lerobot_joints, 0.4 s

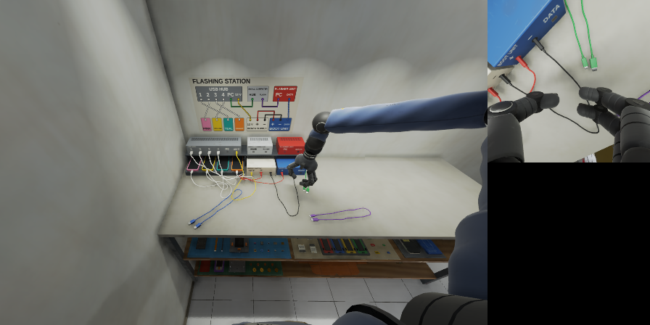R joints 109 57 -127 108 -62 3 -78, 711 -411 95, 5 7 -100, -79 -60 -8, 29, tips 0 -27 159, 15 25 160, -15 25 160. Torso joints 749. Base. Camera 140 -22 754, 75 -11 -65, -15 -99 -1
{"j1.pos": 108.9, "j2.pos": 57.1, "j3.pos": -126.9, "j4.pos": 108.5, "j5.pos": -62.1, "j6.pos": 3.1, "j7.pos": -78.3, "grip.pos": 19, "thumb_x.pos": 0.0, "thumb_y.pos": -26.5, "thumb_z.pos": 158.6, "index_x.pos": 15.2, "index_y.pos": 25.1, "index_z.pos": 160.1, "middle_x.pos": -15.2, "middle_y.pos": 24.8, "middle_z.pos": 159.8, "t1.pos": 749.1, "forward.pos": 0.0, "left.pos": 0.0, "turn_left.pos": 0.0}

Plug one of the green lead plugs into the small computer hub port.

{"j1.pos": 103.0, "j2.pos": 60.6, "j3.pos": -123.8, "j4.pos": 101.2, "j5.pos": -63.0, "j6.pos": 2.8, "j7.pos": -106.4, "grip.pos": 19, "thumb_x.pos": 0.0, "thumb_y.pos": -26.0, "thumb_z.pos": 158.5, "index_x.pos": 15.2, "index_y.pos": 25.5, "index_z.pos": 160.0, "middle_x.pos": -15.2, "middle_y.pos": 24.9, "middle_z.pos": 159.7, "t1.pos": 749.3, "forward.pos": 0.0, "left.pos": 0.0, "turn_left.pos": 0.0}
